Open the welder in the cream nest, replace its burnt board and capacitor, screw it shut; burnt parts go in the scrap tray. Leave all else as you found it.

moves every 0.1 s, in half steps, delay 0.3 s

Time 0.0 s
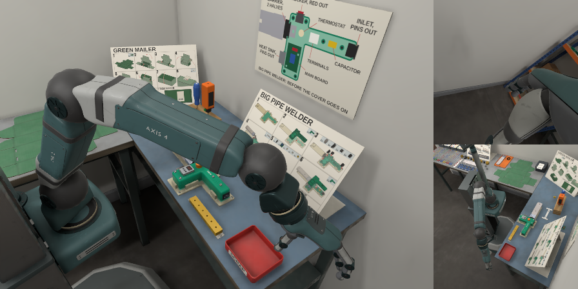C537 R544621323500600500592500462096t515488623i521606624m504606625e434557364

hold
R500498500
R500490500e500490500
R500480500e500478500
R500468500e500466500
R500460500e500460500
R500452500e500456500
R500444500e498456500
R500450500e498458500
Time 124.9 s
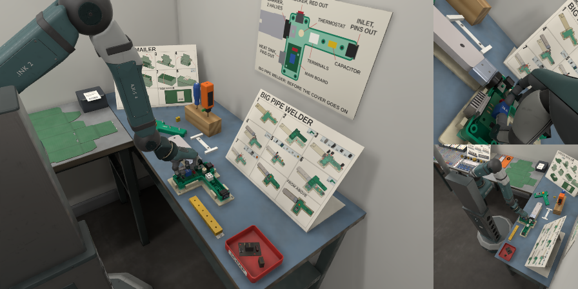C537 R475666429508600498584494554009t518530607i518563608m507545562e432528402

R500510500
R500510500
hold
hold
Rt500503498i500495498
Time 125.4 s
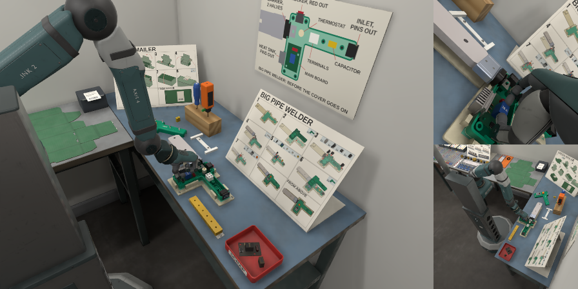C537 R475669428508600498584494554009t519530606i518563608m507545562e434531403

Rt500501499i500498499
Rt500499500i500501500
Rt500496501i500503500
Rt500495500i500504500
hold
Rt499499500i499503500m500499504
Rm500499506
hold
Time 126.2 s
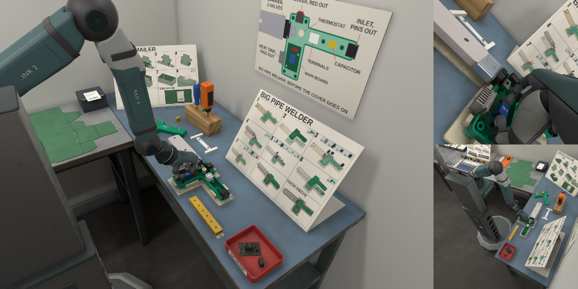C537 R475669429508600498584494554015t519526607i518566608m507545562e434532403

Rm500500505
Rm500500505
Rm500500505
hold
hold
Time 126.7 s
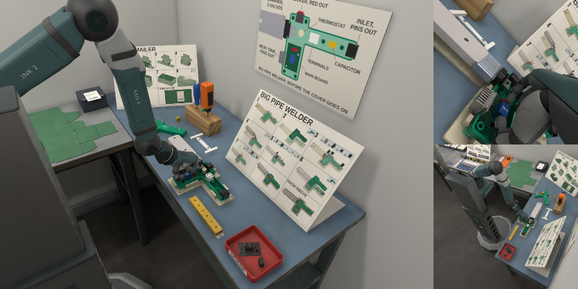C537 R475669429508600498584494554015t518525607i517568608m507544569e434532403

Rm500500501
hold
hold
hold
hold
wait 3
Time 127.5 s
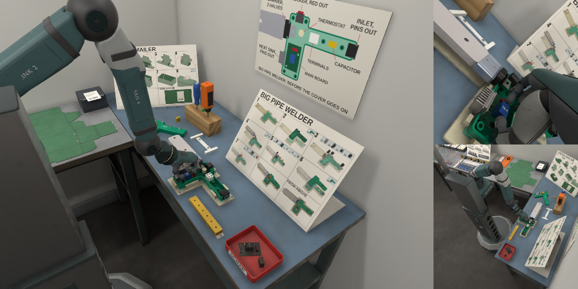C537 R475669429508600498584494554015t518526607i517568608m506544574e434532403

hold
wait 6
R500484500
R500468500
R500462500
R500468500
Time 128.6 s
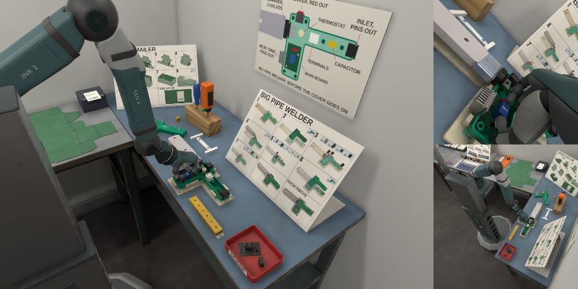C537 R475669428508600498584494554015t518526607i517568608m506544574e434532403

R500482500
hold
hold
hold
B507500500
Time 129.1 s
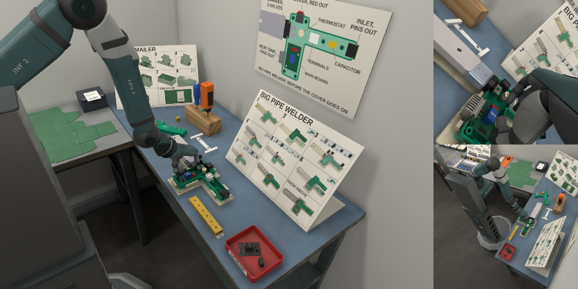C537 R475662428508600498584494554015t518526607i517568608m506544574e431525401

B518500500
B531500500
B543500500
B552500499
B559500499
B564500499
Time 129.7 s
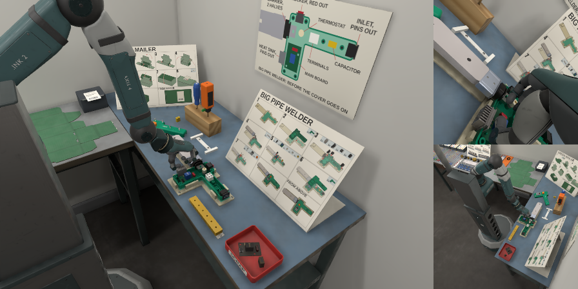C537 R470662436508600498584494554015t518526607i517568608m506544574e427525407

B567500499
B565500499
R500500500 B561500499
B554500499
B545500499
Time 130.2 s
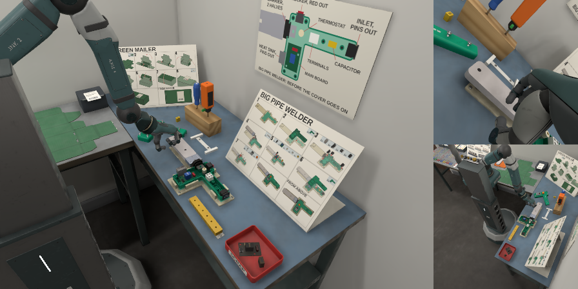C537 R453662463508600498584494554015t518526607i517568608m506544574e410525432

B533500499
B521500499
hold
hold
hold
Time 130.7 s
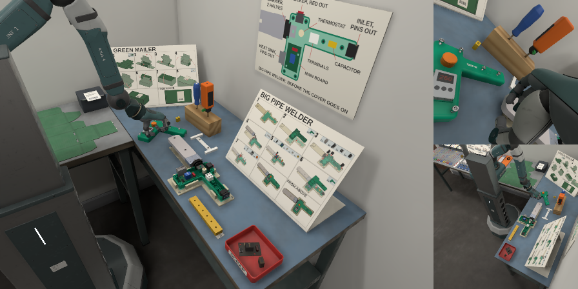C537 R440662482508600498584494553015t518526607i517568608m506544574e396525454

hold
hold
hold
hold
hold
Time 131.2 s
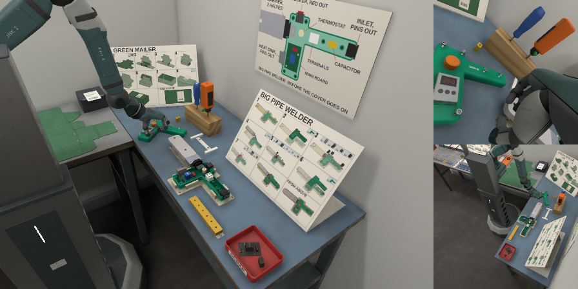C537 R440662483508600498584494553015t518526607i517568608m506544574e395525456

R501500506500498500500t499499500
R509500529498492498500
R520502556496484496500
R526504582493478495500
R530504597493476495500
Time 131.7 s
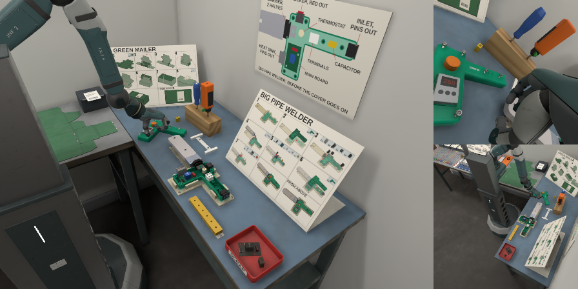C537 R440662484508600498584494554016t517525607i517568608m506544574e395525456

R530502603493474495500
R531502605493474493500
R531502605495476492500
R530502599495478494500
R525502584495482494500
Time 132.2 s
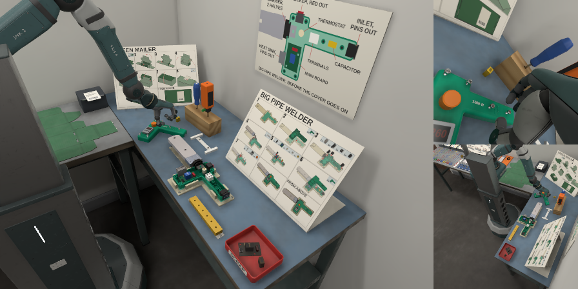C537 R448663506514599494570495571016t517525607i517568608m506544574e394531465

R519500564498486496500
R508500537
R501500514500498498500
R498500502
hold
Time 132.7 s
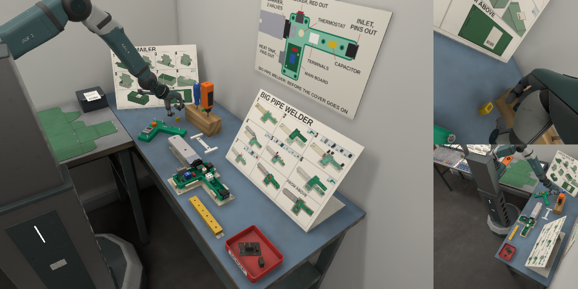C537 R455663528519598492558495581016t517525607i517568608m506544574e393539473

R500502502500500500500
R502516502
R502532504
R503538506
R503536506
R502530504
